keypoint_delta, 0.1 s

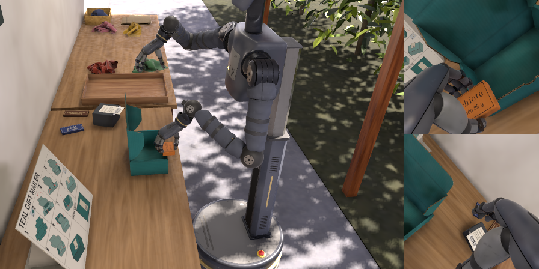R -203 697 1688, 0 100 0, -90 0 -43, 96, tips 15 -13 123, 21 105 124, 4 106 125, -13 107 121, -28 104 102. L -104 938 1383, 1 100 0, 98 -1 18, 47, tips 14 -14 124, 21 -75 125, 3 -76 125, -13 -76 122, -28 -73 109. Base. Camera 1062, 3 53 85, 100 -5 0

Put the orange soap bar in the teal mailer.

R500501500501499500500499500t500500500m500500500l500500500 L465504555485501497514501502t499476495i499513498m500507498r500504499l500501500 B500500500
